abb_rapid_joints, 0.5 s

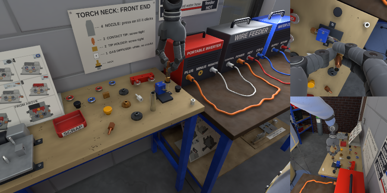R joints 131 27 -128 121 -58 22 -10, 644 -113 997, 0 -1 -100, -99 -15 0, 0, tips 0 -15 175, 15 -3 173, -15 15 177. Torso joints 630. Base. Camera 183 326 1320, 66 -45 -60, -58 -81 -3
MoveAbsJ [130.6,26.7,-128.0,121.4,-57.6,21.8,-9.9], vmax, fine, tool0;
g_MoveTo 0.0;
Set_thumb [0.0,-15.4,174.8];
Set_index [15.2,-2.8,173.1];
Set_middle [-15.2,14.5,177.5];
Set_torso [630.2];
Set_base [0.0,0.0,0.0];

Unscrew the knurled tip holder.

MoveAbsJ [133.3,24.0,-132.1,120.9,-52.8,22.9,-64.4], vmax, fine, tool0;
Set_thumb [0.0,-0.8,168.8];
Set_index [15.2,-5.4,171.7];
Set_middle [-15.2,-0.3,171.4];
Set_base [0.0,0.2,0.0];
